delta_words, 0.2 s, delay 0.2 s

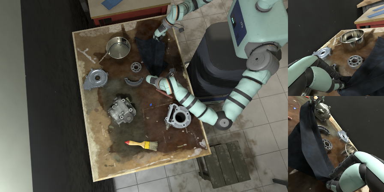R 93 1040 631, -2 100 -1, -90 -2 -44, 0, tips 13 26 104, 17 37 104, 3 36 104. L 50 1023 374, 7 94 34, 98 0 -21, 0, tips 12 -34 105, 18 -43 106, 4 -39 106. Base. Camera 1145, 1 97 26, 100 -1 0

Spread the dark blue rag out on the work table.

R left 50 up 82 away 16 tipnear 2 ccw 8 tipleft 2t503526490i498485491m502493496 L left 10 up 70 away 8 tipnear 5 cw 4 tipleft 5t504471485i497520490m501510494 B500500500
